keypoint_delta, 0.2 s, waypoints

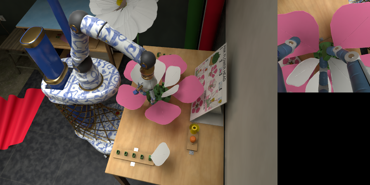R -49 900 609, -6 100 0, -37 -2 93, 44, tips 0 -60 146, 13 7 148, -14 7 148. Base. Camera 1933, -9 82 56, 99 11 0

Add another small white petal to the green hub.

R511502531501501523489498483t500501500i488499495m512498495 B500500500
